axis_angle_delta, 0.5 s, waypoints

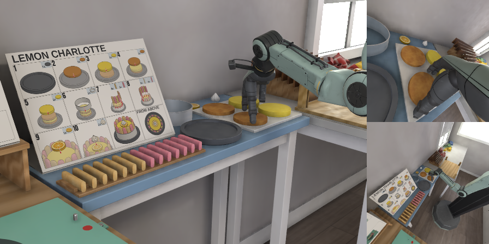R 328 -465 39, 0 0 -100, -1 -100 0, 115, tips 20 -11 148, 30 121 150, 8 124 150, -14 49 80. Base. Camera 548 978 486, -1 -95 -32, -100 0 2

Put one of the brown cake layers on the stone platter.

position: -0.1 0.1 -0.9; gripper: 8.7; thumb: 0.0 1.2 0.2; index: 0.0 -0.8 0.0; middle: 0.0 -1.0 0.0; ring: 0.0 0.0 -0.2
base: 0.0 0.0 0.0
